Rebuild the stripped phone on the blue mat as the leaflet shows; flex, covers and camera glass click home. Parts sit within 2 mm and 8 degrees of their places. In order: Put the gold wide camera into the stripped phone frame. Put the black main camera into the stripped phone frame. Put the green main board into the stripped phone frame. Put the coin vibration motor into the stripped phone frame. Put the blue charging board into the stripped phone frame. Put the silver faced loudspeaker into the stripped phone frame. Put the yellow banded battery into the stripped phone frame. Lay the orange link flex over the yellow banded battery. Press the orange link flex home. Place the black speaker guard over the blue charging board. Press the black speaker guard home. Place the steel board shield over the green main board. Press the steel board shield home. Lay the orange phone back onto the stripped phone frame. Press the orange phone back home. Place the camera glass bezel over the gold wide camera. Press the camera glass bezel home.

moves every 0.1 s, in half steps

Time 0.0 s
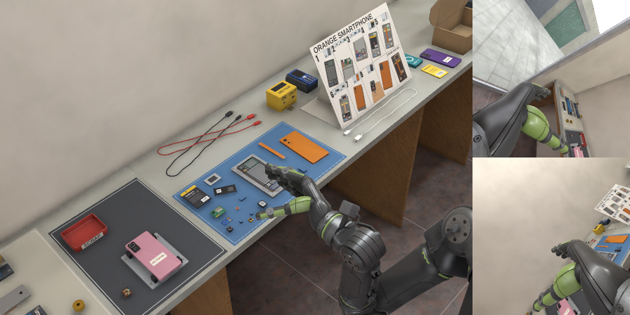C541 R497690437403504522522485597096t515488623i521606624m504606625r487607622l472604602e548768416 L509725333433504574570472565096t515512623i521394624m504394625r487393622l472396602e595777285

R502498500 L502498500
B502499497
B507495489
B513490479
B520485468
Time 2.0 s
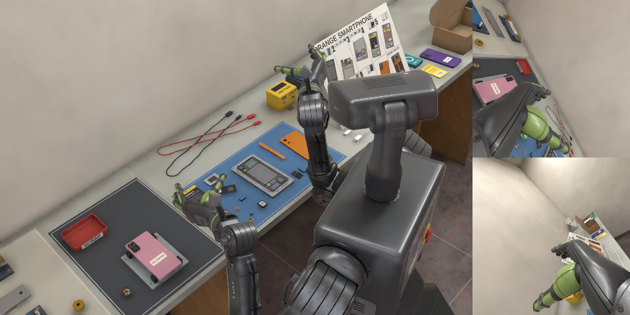C541 R525691566448504585584485552096t515488623i521606624m504606625r487607622l472604602e545768512 L459725485506504600596472495096t515512623i521394624m504394625r487393622l472396602e486777386

B524482462
B518487471
B511491481
B505496492
hold
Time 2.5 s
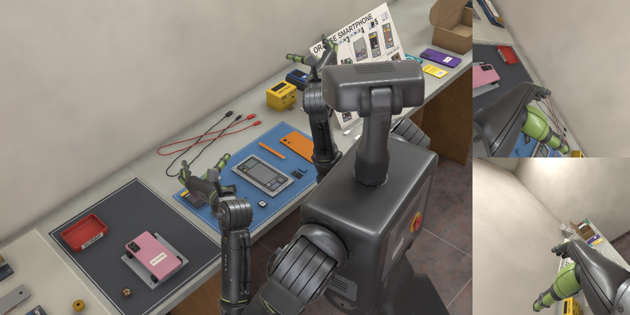C541 R533691576455504589588485545096t515488623i521606624m504606625r487607622l472604602e550768523 L461725501514504599595472488096t515512623i521394624m504394625r487393622l472396602e479777403

hold
hold
hold
hold
hold
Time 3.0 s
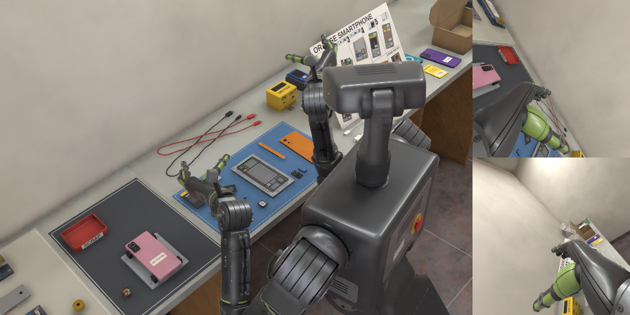C541 R533691576455504589588485545096t515488623i521606624m504606625r487607622l472604602e550768523 L461725501514504599595472488096t515512623i521394624m504394625r487393622l472396602e479777403

hold
hold
hold
L483500490494504501500
L464502481486510501500
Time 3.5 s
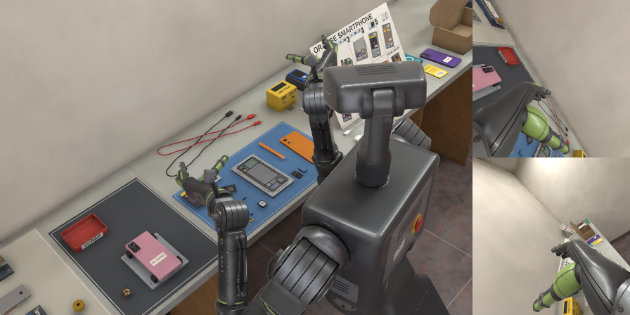C541 R533691576455504589588485545096t515488623i521606624m504606625r487607622l472604602e550768523 L458726500516507598595472487096t515512623i521394624m504394625r487393622l472396602e477776402

L451502474480512502500
L445504471478514500500
L439504467476516500500
L437504466474518502500
L435504466474518502500
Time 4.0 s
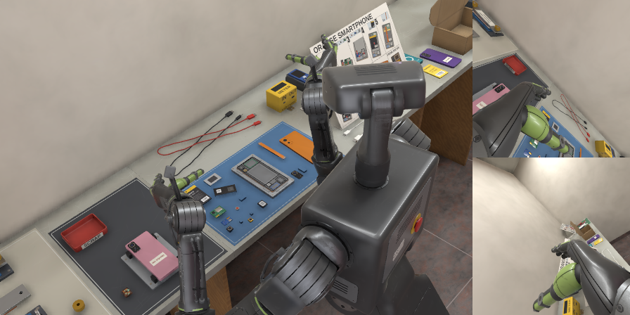C541 R533690575455504589588485545096t515488623i521606624m504606625r487607622l472604602e550768523 L442728491530529591593469479096t515512623i521394624m504394625r487393622l472396602e460764391

L433506466474518500500
L435506468472518501500
L437504470474518500500
L441504471476516500500
L445504473476514502500
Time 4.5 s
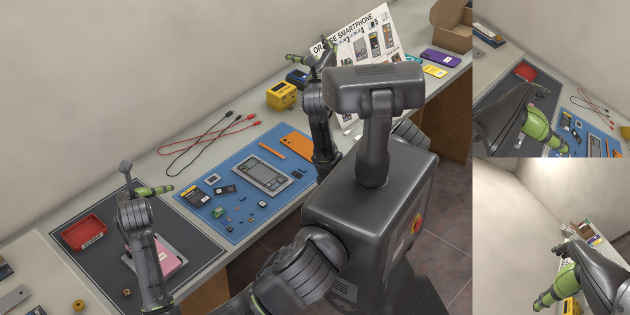C541 R533690575455504589588485545096t515488623i521606624m504606625r487607622l472604602e550768523 L424731482544549576589463472096t515512623i521394624m504394625r487393622l472396602e449750385

L452504476480512502500
L462502479484510501500
L479500488490506501500
hold
hold
